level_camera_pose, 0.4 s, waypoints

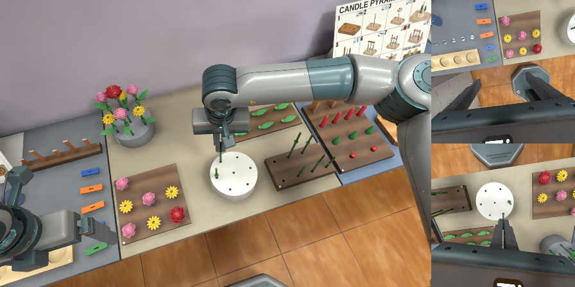R -1 629 337, -1 100 5, -100 0 -3, 5. L -295 548 61, 0 100 0, 96 0 29, 128. Base. Camera 793, -2 88 48, 100 2 0
R500657334499600505400500497005 L426637265500600500596500529128 B500500500

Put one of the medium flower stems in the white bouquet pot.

R500661334499600505400499497000
